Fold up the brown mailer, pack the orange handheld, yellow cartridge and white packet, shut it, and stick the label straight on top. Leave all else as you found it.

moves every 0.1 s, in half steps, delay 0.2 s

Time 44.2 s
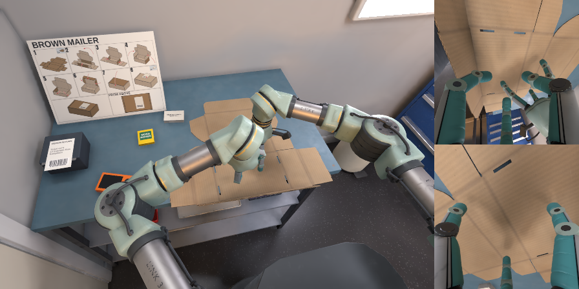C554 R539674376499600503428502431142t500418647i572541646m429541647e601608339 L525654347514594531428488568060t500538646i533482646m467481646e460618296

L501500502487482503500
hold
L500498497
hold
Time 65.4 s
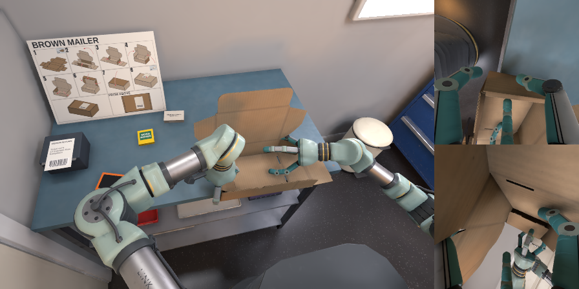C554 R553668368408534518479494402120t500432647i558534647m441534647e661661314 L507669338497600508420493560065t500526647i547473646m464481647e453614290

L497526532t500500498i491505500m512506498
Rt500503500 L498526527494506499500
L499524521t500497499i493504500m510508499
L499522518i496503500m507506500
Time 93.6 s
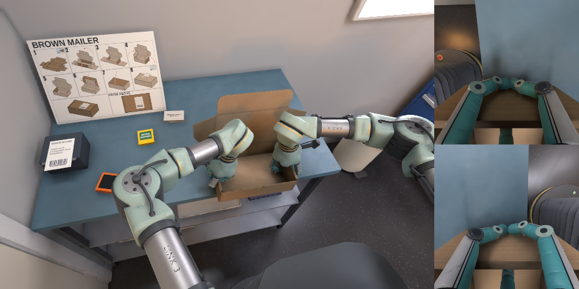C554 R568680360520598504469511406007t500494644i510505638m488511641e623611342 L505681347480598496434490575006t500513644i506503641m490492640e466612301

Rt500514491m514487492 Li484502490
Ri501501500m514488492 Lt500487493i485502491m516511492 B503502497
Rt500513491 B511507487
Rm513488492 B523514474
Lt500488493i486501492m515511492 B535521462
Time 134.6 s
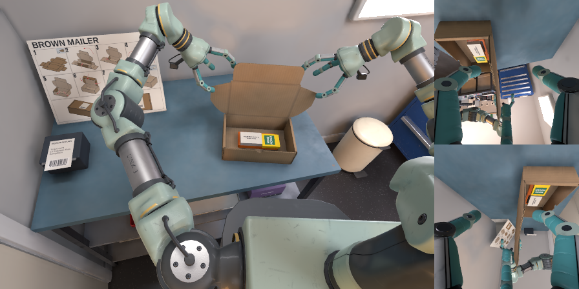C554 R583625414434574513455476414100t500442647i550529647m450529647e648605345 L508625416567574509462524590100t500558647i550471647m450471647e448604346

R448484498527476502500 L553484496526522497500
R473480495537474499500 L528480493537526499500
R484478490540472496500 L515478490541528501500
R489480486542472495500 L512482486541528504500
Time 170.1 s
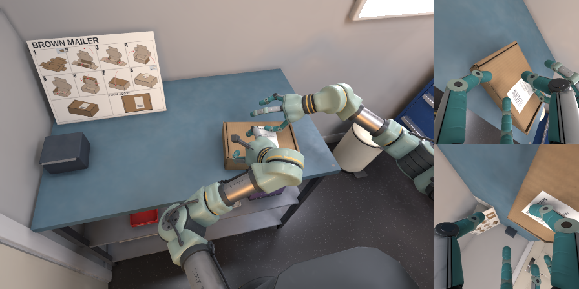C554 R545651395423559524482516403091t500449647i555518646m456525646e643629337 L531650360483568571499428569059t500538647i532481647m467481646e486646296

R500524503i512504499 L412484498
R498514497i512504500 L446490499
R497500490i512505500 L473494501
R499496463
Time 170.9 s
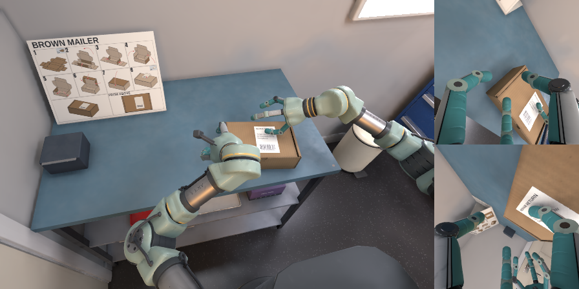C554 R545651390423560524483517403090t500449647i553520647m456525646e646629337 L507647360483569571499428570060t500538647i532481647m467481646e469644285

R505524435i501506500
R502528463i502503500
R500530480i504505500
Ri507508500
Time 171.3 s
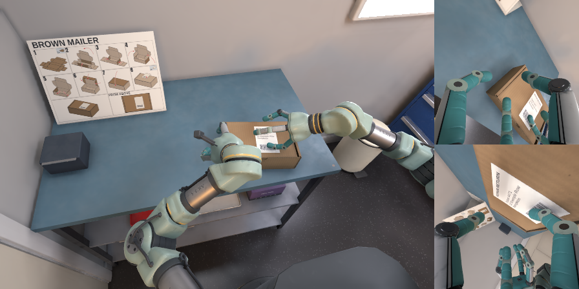C554 R546653377423559525483518403087t500449647i547521647m456525646e653633334 L508646359483568571499428569060t500538647i532481647m467481646e469644285

Ri508513500
R495502494i512512500
R495484494i513514500
R508452494i514515500
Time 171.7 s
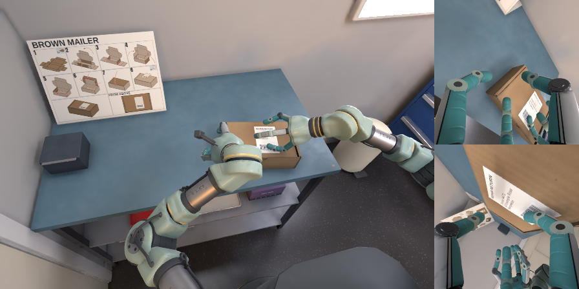C554 R547654376423559525483518403082t500449647i540519646m456525646e654634333 L508646359483568571499428569060t500538647i532481647m467481646e469644285

R527422492i512513500
R558414490i504505500
R589426487i494495500e575454485
R610444485i492492500
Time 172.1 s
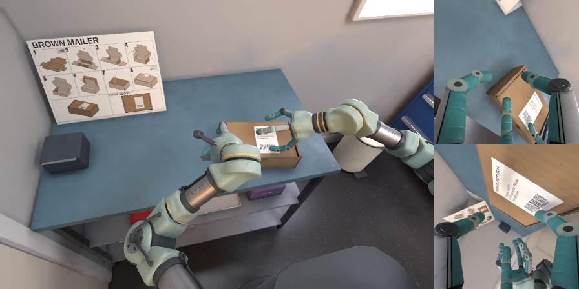C554 R548647375423559524483517403094t500449647i553534646m456525646e655631334 L507647360483569571499428569060t500538647i532481647m467481646e469644285

R620452488i493493500
R621456486
R620456485
R620456485
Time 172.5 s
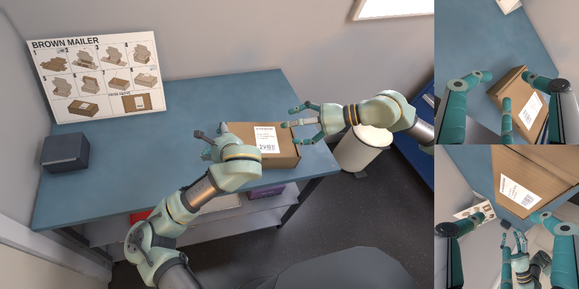C554 R566637373423559524483517403087t500449647i546526646m456525646e669624330 L508646360483568571499428569060t500538647i532481647m467481646e469644285

R617456484
R599464486
R575472489
R543484494
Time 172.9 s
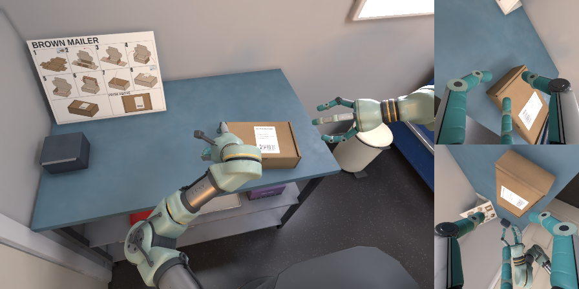C554 R584631371423559524483517403086t500449647i545526647m456525646e685620321 L508646360483568571499428569060t500538647i532481647m467481646e469644285

R520490497
hold
hold
hold
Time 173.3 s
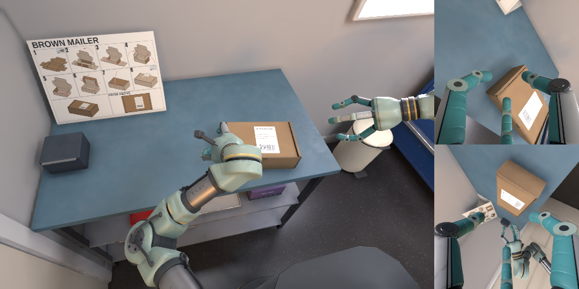C554 R594628370423559524483517403086t500449647i545526647m456525646e691618316 L508646360483568571499428569060t500538647i532481647m467481646e469644285

hold
hold
R498498497 L499496496
L499494493
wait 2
R498496497
hold
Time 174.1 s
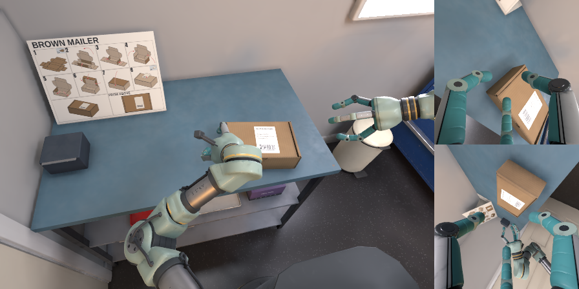C554 R594628370423559524483517403086t500449647i545526647m456525646e691618316 L508646359483568571499428569060t500538647i532481647m467481646e469644285

hold
hold
hold
hold
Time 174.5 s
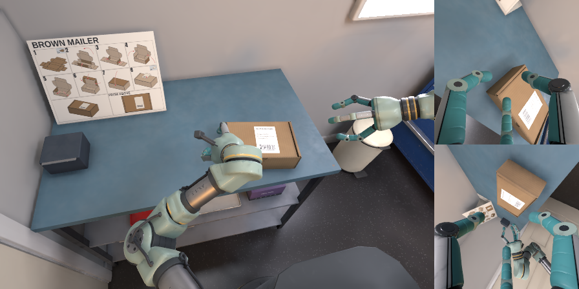C554 R594628370423559524483517403086t500449647i545526647m456525646e691618316 L508646359483568571499428569060t500538647i532481647m467481646e469644285

hold
hold
hold
hold
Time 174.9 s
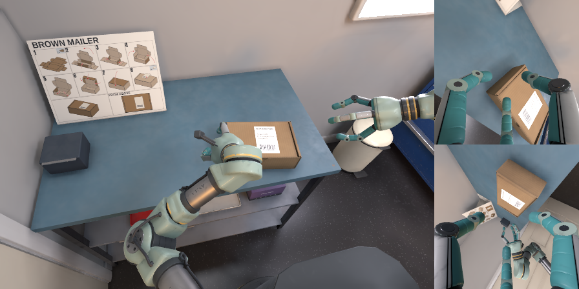C554 R594628370423559524483517403086t500449647i545526647m456525646e691618316 L508646359483568571499428569060t500538647i532481647m467481646e469644285

done
